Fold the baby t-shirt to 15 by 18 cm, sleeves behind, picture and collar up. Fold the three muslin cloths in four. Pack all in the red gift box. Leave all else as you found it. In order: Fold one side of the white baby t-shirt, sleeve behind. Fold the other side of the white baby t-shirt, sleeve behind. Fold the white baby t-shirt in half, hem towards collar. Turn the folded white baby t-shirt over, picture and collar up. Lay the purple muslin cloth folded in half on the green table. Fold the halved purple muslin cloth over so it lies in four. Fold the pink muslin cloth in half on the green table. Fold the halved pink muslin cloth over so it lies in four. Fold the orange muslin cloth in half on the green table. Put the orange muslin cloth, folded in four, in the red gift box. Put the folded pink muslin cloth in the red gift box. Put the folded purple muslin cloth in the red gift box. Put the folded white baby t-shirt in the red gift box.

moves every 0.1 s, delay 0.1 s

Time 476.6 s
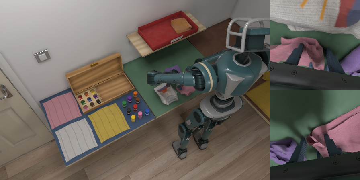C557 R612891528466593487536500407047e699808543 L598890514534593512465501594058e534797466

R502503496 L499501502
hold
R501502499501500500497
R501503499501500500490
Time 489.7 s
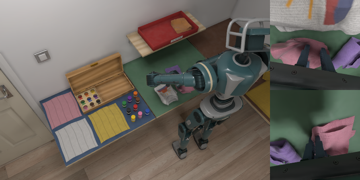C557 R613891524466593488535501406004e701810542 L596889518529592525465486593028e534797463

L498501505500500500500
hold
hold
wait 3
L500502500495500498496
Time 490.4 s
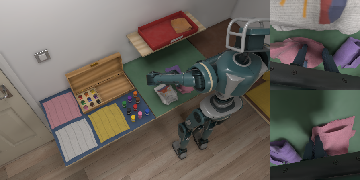C557 R613891524466593488535501406004e701810542 L596889520529592525465486593039e534797464

L500503500489500496500
L500503500487500495500
L500501500488500495500
L500501499492500497500
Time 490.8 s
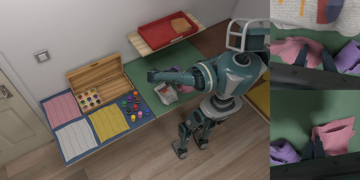C557 R613891524466593488535501406004e701810542 L596890520534593513464500593035e535795469

L500501500
hold
hold
hold
L499502501500500500492
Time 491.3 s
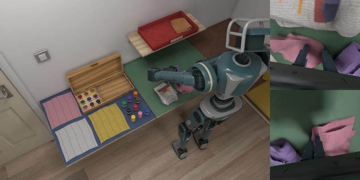C557 R613891524466593488535501406004e701810542 L596890520536593507464507593035e536795471

L499502503
L499502502500500500492
hold
hold
hold
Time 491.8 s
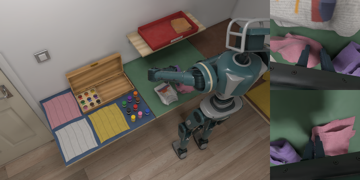C557 R613891524466593488535501406004e701810542 L596890520536593507465507593027e536795471

hold
L499502502500500500492
L498502503
L499502502
hold
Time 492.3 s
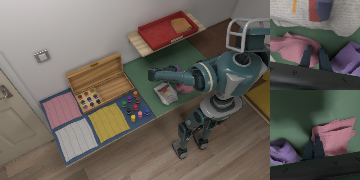C557 R613891524466593488535501406004e701810542 L595890521536593507465507593019e536795471

L499502501500500501500
hold
hold
L499502502503500501491
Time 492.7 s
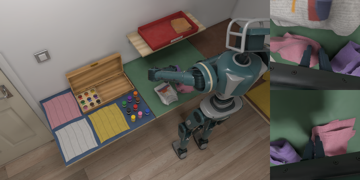C557 R613891524466593488535501406004e701810542 L595890521536593506465507593019e536795472

L498503504505500502500
L499503502504500502500
hold
hold
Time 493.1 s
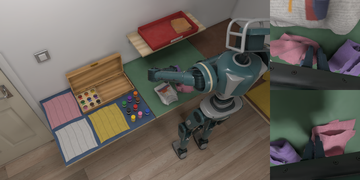C557 R613891524466593488535501406004e701810542 L595890522534593511465502594011e536795471

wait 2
L499503502500500500495
L498503503500500500495
hold
L499502502
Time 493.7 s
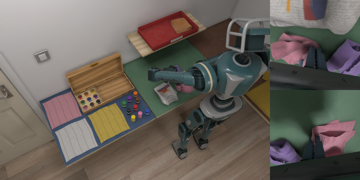C557 R613891524466593488535501406004e701810542 L595890523535593511465502594004e536795471

L499502502
hold
hold
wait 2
R502501499 L499500500501499501500
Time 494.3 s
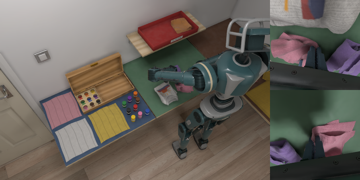C557 R613891524466593488535501406004e701810542 L595890523535593510465503594003e536795471

R501498500 L499497500
R501494500 L500493499502500501500
R500490500 L501490498e496493498
R501490501 L502490497501500500495e496492499
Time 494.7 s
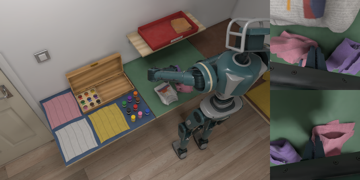C557 R614890524466593487535500406004e701809543 L595888523534593512464501593002e535794471

R501490501 L502490496
R502491500 L503490495
R503491500 L503490496
R503491500 L503491496
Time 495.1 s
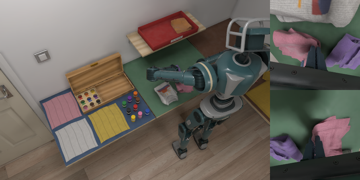C557 R614885524467593487535500406004e703807544 L596884521534593513464500593002e533791470

R503491500 L503491496
R503491499 L504490495
R503490499500499500500 L504490496500499500500
R503490499 L504490496
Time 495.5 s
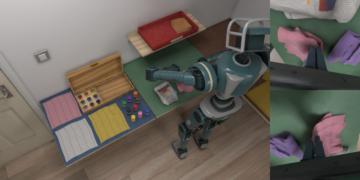C557 R616882524467593487535500406004e705806545 L597880519534593513464500593002e532790468

R502491500500499500500 L504491496500499500500
R502493500 L503493497
R502495499500499500500 L502495498
R501498499 L501498499
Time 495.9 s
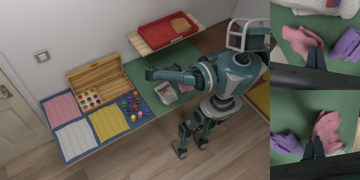C557 R617878524467593487537500407004e706804546 L599876518533593513463500593002e531789467

hold
hold
hold
R501493500500499500500 L502493498500499500500
R502485500500498500500 L504485497500497500500
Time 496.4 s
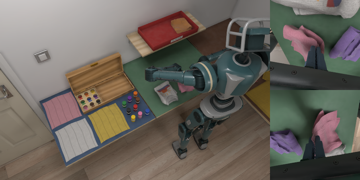C557 R617877523467593487537500407004e706804546 L599875517533593513463500593002e531788467

R503477500500497500500 L505477496500496500500
R504472500500496500500 L505472495500496500500
R503469501500496500500 L505470497500496500500
R503470502500496499500 L504470499499496500500
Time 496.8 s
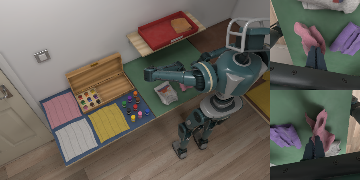C557 R618866523467593485542500409004e708800549 L601865515533593516458500591002e529785465

R503470504500496499500e501481510 L503470501499497500500
R502469505500496499500e501480510 L502469503500497501500
R502469506500496499500e501481509 L502469504500496501500
R501470506500497499500 L502469503499496501500
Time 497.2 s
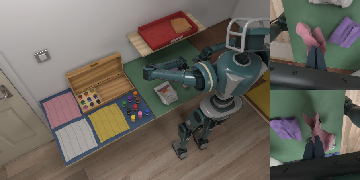C557 R619853525469594484547500412004e709792553 L602851516531594517453499588002e527781464

R500470507500498499500 L501469504e498483506
R499470507501498500500 L500470504499499500500
R498470507501498500500 L499470505499499500500
R497470507 L498470506500499501500
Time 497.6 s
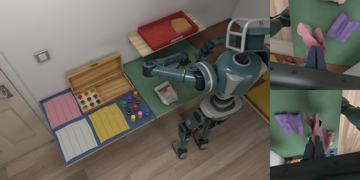C557 R619840528470594483550500413004e709785556 L603838518530594517450500587002e526774466

R497470508500499499500 L497470508500499501500
R497471509501499499500 L497471509500499501500
R496471510 L496471511
R495471510 L494471512
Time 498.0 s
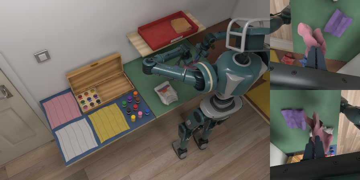C557 R618827531471594484551501414004e708778558 L601825521528594517449499586002e525768468

R494471511501500500500 L494471511500499501500
R494471511 L494470511
R494470510501500500500 L494470511501500501500
R494470510e496491502 L494470510e501483502
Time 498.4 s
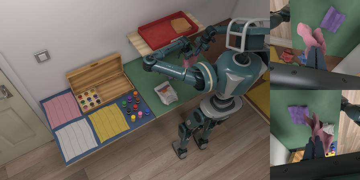C557 R616814536471595484551501414004e706772560 L599812526527595518449499586002e525762469

R494470509502500501500e495482502 L494470509501500501500
R494469509e495478502 L494469510502500501500
R494469510502500501500e494480501 L494469510502500501500
R493470511502500501500e495483501 L493470511502500501500
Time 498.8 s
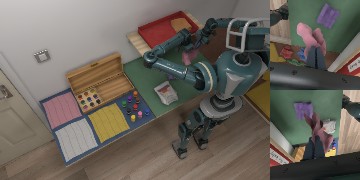C557 R613800540470595486551504414004e703764560 L597799530526594520449496586002e526755470

R492473512502500501500 L493474512
R491476514502500501500 L492477514502499501500
R489480518502500501500 L489479518
R488484520 L487484520501500501500
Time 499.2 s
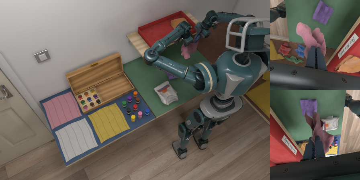C557 R610789545469594489551507414004e700758561 L593788535525594522449493586002e527751471

R489489519501500501500 L488489519501500501500
R491493514 L492494514501500501500
R495497507 L496497507
hold
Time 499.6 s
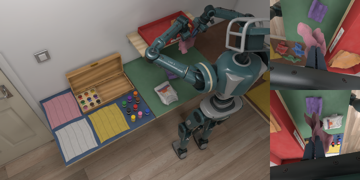C557 R606785552468594490551508414004e696755560 L589783542524594523449492586002e528749474

hold
L500500500
hold
hold
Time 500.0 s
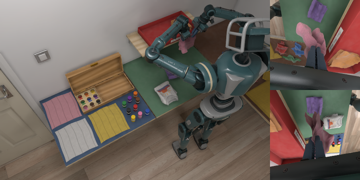C557 R606785552468594490551508414004e696755560 L589783542524594523449492586002e529749474

hold
hold
hold
hold
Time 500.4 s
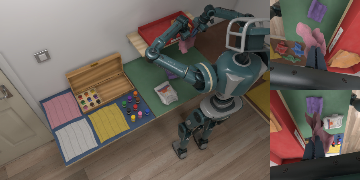C557 R606785552468594490551508414004e696755560 L589783542524594523449492586002e529749474

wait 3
R498500504501500500500 L498500504501500500500
R495500508501500501500 L495501508501500501500
R492501512502500501500 L492501512502500501500
R491501515502500501500 L491502514502500501500
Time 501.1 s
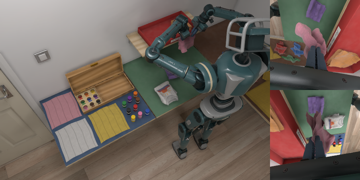C557 R604785555467594491551509414004e695755560 L588783545523594524449490586002e529749475

R490501516502500501500 L490502516502500501500
R490501516502500502500 L490502516502499502500
R490502516503500502500 L491502516503500502500e502499504
R491502516 L491502515e502497503
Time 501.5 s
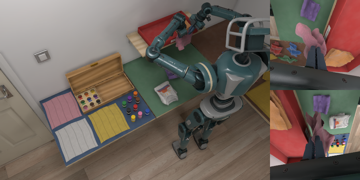C557 R600786562466594494551513415004e692755560 L584784551521594527449487585002e530750477

R490502515502500501500 L490502515502500501500
R490502515503500502500 L490502516503499502500
R490501516503500502500 L490502516
R491502516502500501500 L490503515502500501500
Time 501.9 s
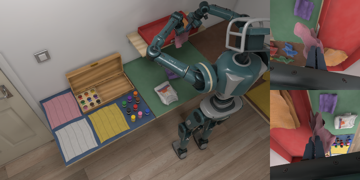C557 R596787568464593497551517415004e689756559 L580785558520593531449483585002e531750479

R490502516502500501500e491497498 L490503516503500501500
R490503516503500502500e492497499 L490503516503500502500
R490503516503500502500 L491503515502500502500
R491504515502500501500 L491504515502500502500
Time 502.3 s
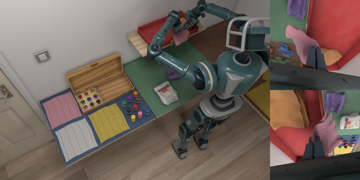C557 R592788575462593500550521416004e685755558 L576786565518593533450479584002e532750481

R490504515503500502500 L490504515503500502500
R490504515503500502500 L490504515503500501500
R491504515503500502500 L491505515503500501500
R491505515503500502500 L491506515503500502500
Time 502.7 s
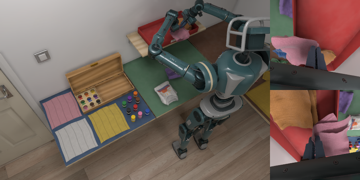C557 R588789582460592503550525417004e681756557 L572788572516592537451475583002e533751483

R491507514503500502500 L492508514503500502500
R492507514503501502500 L492508514503500502500
R493506511 L493507511503499502500
R495504507502500501500 L495505507
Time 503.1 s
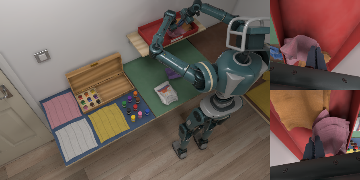C557 R585792588458590507549529418004e678757556 L568791578514591540451471582002e535753486

R498501504 L497502503
R500500501
R500500500
hold
hold
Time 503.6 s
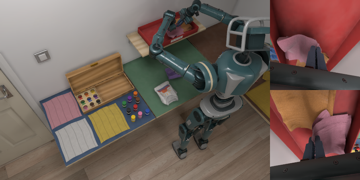C557 R584793589457590508549531418004e676757556 L567792579513590541451470582002e535754486

R499499502 L499499502501500500500
R498500504501500501500 L498501504
R496502505502500501500 L497504506502500501500
R496506507502500501500 L496507507
R495506508 L495507508501500501500
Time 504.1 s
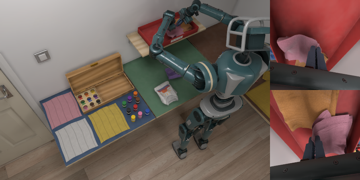C557 R583793590457590510549532419004e675758555 L566793580513590543451468581002e536754487

R495506508501500501500 L494507508501500501500
R495505508 L495507508
R495505508 L495507507501500501500
R495505508 L496507508
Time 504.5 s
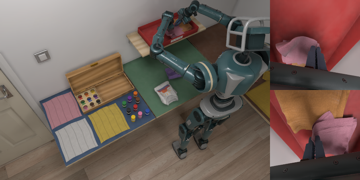C557 R581796594456589511548534419004e672759554 L564796584512589544452467581002e537756488

R495505508 L495507508
R495505509 L495507508
R495504508 L495506507
R496503506 L496505506
